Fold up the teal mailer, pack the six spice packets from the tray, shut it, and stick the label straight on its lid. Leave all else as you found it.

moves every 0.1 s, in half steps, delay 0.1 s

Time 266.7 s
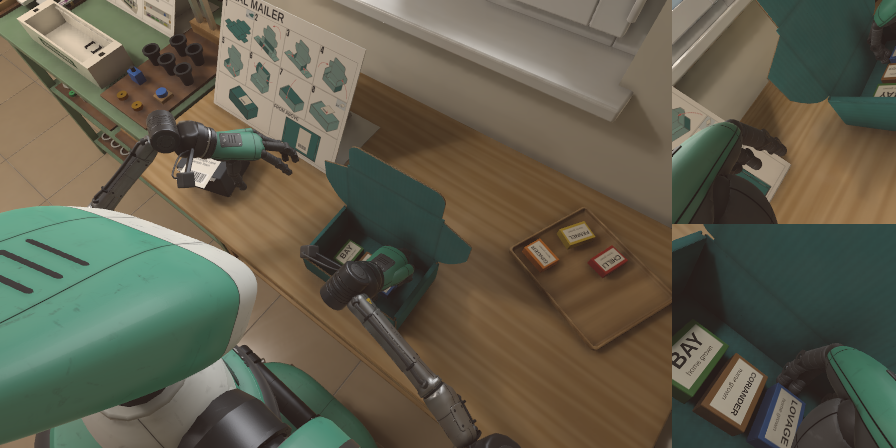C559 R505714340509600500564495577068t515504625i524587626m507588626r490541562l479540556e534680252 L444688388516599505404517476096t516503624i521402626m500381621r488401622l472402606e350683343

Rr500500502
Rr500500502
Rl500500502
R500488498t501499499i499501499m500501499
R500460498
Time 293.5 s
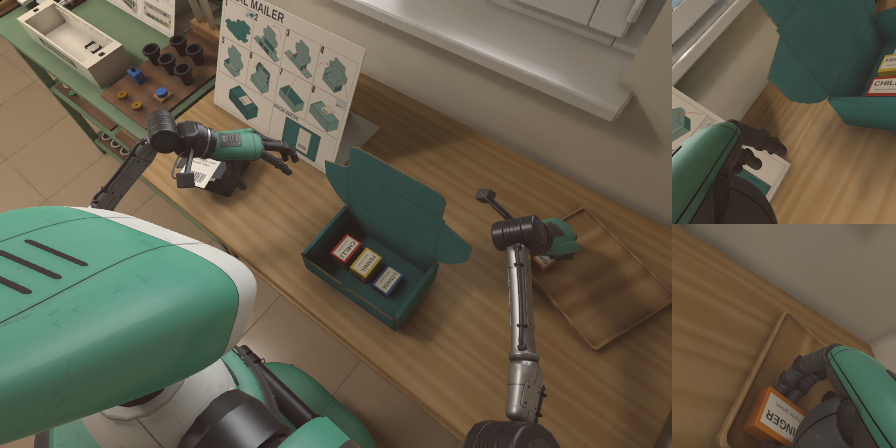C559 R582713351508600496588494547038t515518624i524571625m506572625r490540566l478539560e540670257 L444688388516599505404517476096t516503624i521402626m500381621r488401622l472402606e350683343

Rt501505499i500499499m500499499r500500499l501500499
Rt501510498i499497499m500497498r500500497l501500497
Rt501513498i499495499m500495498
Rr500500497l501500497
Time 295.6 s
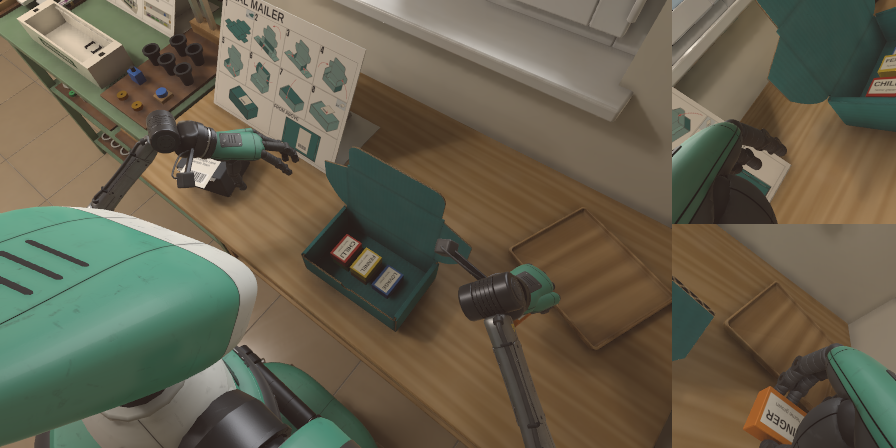C559 R555693316504600494581500558035t515520624i524570625m506571625r490542556l478542551e545660223 L444688388516599505404517476096t516503624i521402626m500381621r488401622l472402606e350683343

R378498499491482511500
R379498517495482508500
R385498539500482502500
R392498562506484496500e490542605
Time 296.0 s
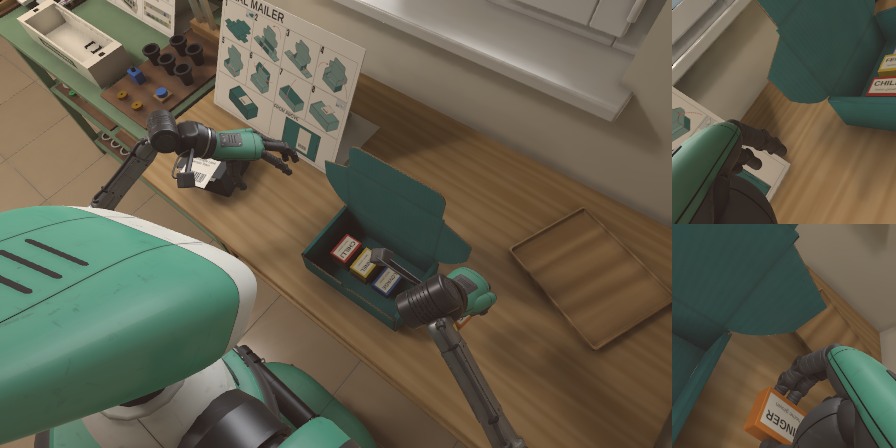C559 R529692317500599490572507569035t515520624i524570625m506571625r490542556l478542551e544663227 L444688388516599505404517476096t516503624i521402626m500381621r488401622l472402606e350683343

R400498580511486491500e481536616
R404498585513486489500e471530617
R425498566509490491500e473518588
R462498529506494496500
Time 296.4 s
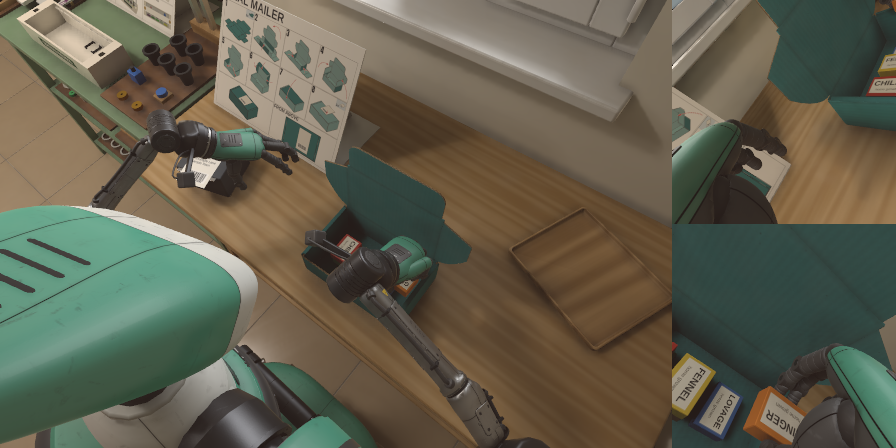C559 R508692335508600498565497576035t515520624i524570625m506571625r490542556l478542551e540672251 L444688388516599505404517476096t516503624i521402626m500381621r488401622l472402606e350683344

hold
R502500498
hold
R501516508
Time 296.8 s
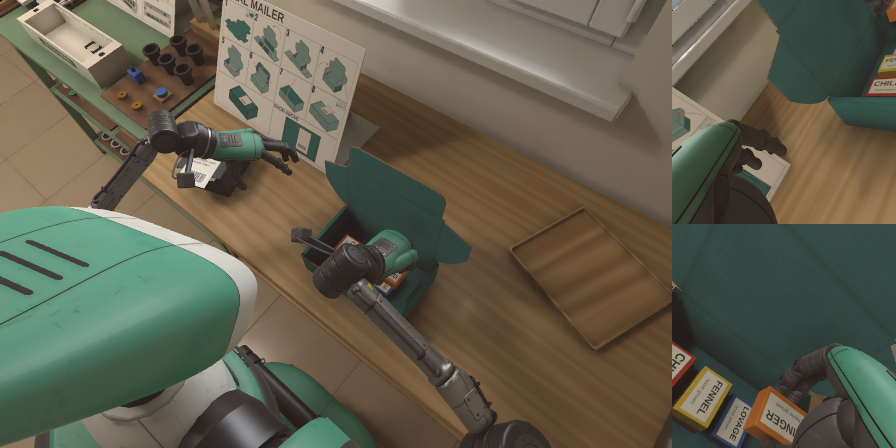C559 R505692337509600499563495577035t515520624i524570625m506571625r490542556l478542551e538672256 L444688388516599505404517476096t516503624i521402626m500381621r488401622l472402606e350683343

R498542520
R496562522
R497566512
R498556502
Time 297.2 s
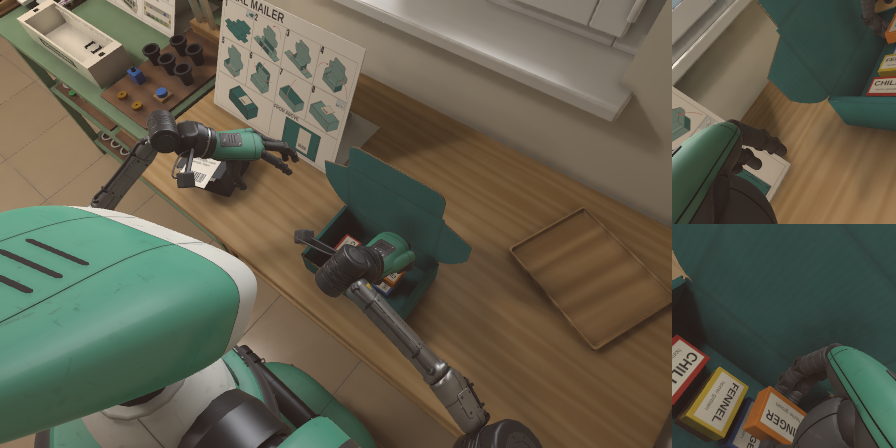C559 R505702340509600499564495577035t515520624i524570625m506571625r490542556l478542551e536675256 L444688388516599505404517476096t516503624i521402626m500381621r488401622l472402606e350683343

R500542498
R500524500
hold
R500502500
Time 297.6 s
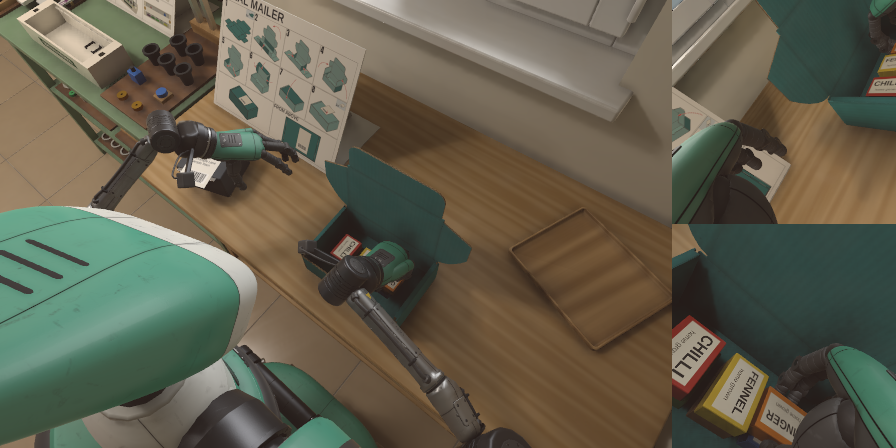C559 R505709340509600499563495577035t515520624i524570625m506570625r490542556l478542551e535678254 L444688388516599505404517476096t516503624i521402626m500381621r488401622l472402606e350683343

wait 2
Rt501506500i500498500m500497500
Rt500501500i500500501m500499500
Rt500499500i500501500m500501500
Rt500498500i500502500m500502500
Rt500498500i500502500m500503500
Rt500497500i500503500m500503500
Rt500493500i500508500m500508500r500500503l500499503
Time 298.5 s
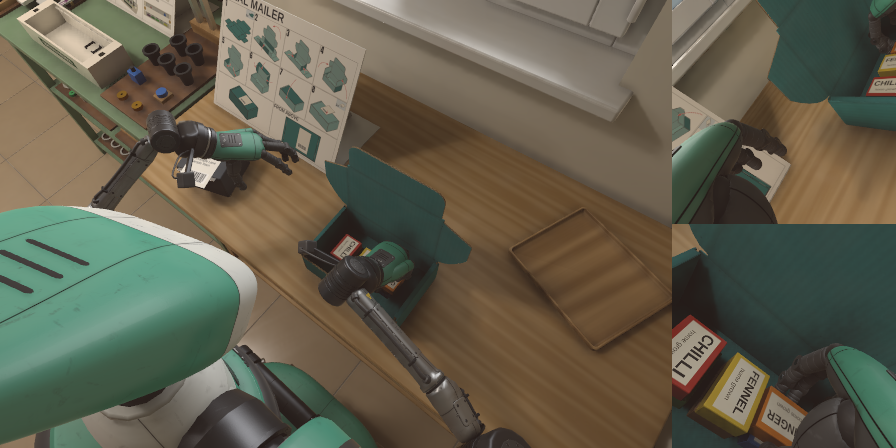C559 R505709340509600499563495577040t515518624i524572625m507573625r490542556l478542551e535678253 L444688388516599505404517476096t516503624i521402626m500381621r488401622l472402606e350683343

Rt500494500i500510500r500499504
Rt500498500i500506500r500497505l501498506
Ri500501500r500499505l500499503
Rr500500504l500500503
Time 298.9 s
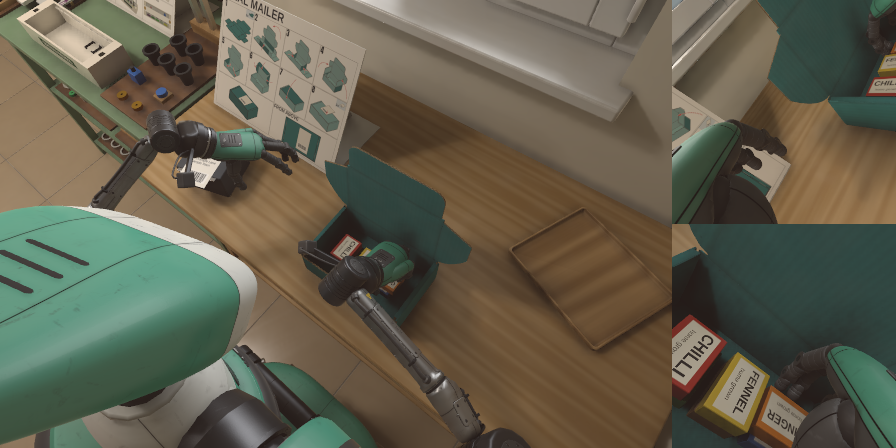C559 R505710340509600499563495577054t514512624i524581625m507580625r490541560l478540554e535678253 L444688388516599505404517476096t516503624i521402626m500381621r488401622l472402606e350683343

Rr500501503l500500502
Rr500500502
Rr500500502
Rl501500501
R500488500 L504494496496494502500t499493500i500503499m504518504r500505500l500505502
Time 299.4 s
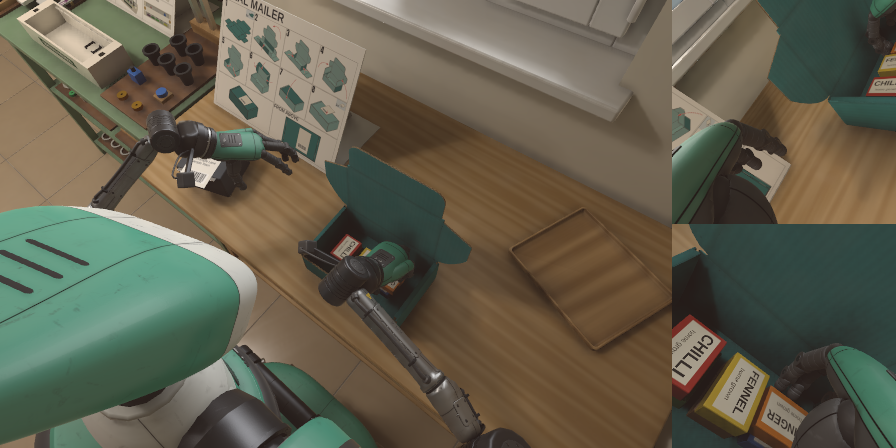C559 R505709340509600499563495577052t514513624i524580625m507581625r490540565l478540558e535678253 L444688388516599505404517476096t516503624i521402626m500381621r488401622l472402606e350683343

R500468500e507488514 L509486489490486505500t499488500i500508499m504524504r500511500l500511503
R504444496500500502500l500499501e513480513 L515480485486480505500t500487500i500509499r500511500l500512503
R511426489501500508500e516476503 L517478483484476505500t500486500i500510500m501513501r500511500l500512501
R528420476499500516500 L515478481484476505500t500490500i500512500m500512500r500512500l499506499
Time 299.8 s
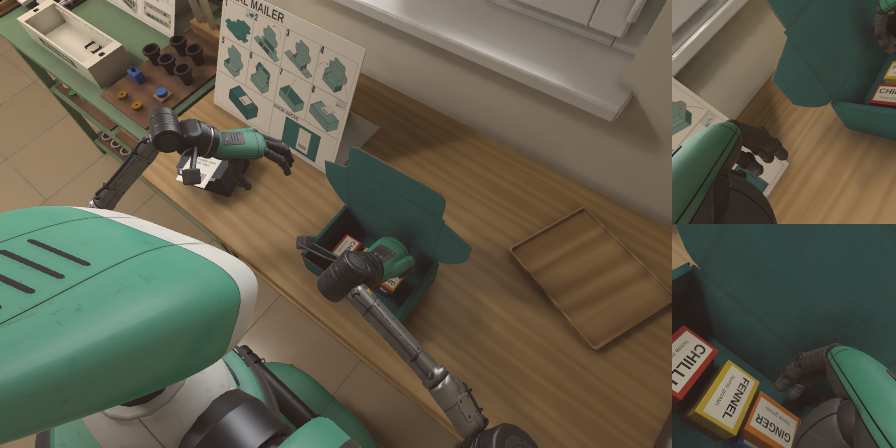C559 R505703340508600500564495577052t514513624i524580625m507581625r490540566l479540559e536676255 L446686386513599500407512466071t515492624i521410625m504403625r488411622l473415610e351682347

R547426462500500526500 L515478481482476505500t500493500i500512500m500512500r500511500
R543446465502500524500 L513482485486482505500i500504500m500512500r500505500l499498499
R523476480501500512500 Lt500502500i500501500l500499500
Lt500491499i500505500m500501500r500501500l500501500
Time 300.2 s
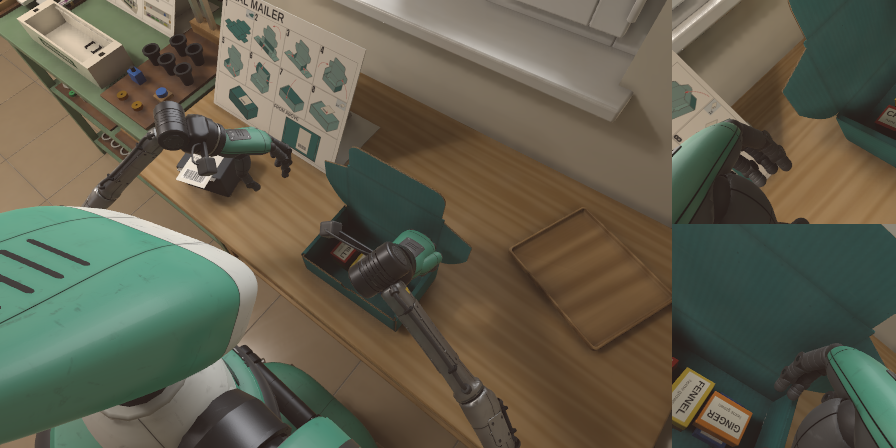C559 R512688334493600501564504577052t514513624i524580625m507581625r490540566l478539560e541671247 L449681382510599490413504450047t515482624i521422625m504417625r488423622l472421609e354678354

Lt500499500i500503500m500502500l500501500
Lt500497500l500502500
Lt501486497i500509498m500508499 B496500500
Lt500502500i500500499m500504500 B484500500
